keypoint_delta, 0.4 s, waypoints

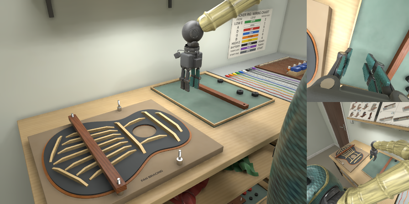R 154 398 962, 0 100 0, 84 0 55, 42. Base. Camera 501, -1 45 90, 100 2 0

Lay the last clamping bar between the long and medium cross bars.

R613513614502500501502499501 B500500500
